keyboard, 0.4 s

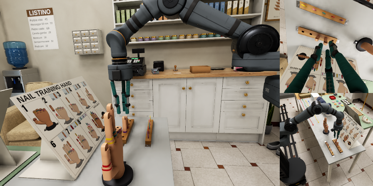R -83 238 663, 0 100 -1, 80 -1 -60, 27. Base. Camera 1127, -1 24 97, 100 4 0

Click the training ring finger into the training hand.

> a1 f3 w4
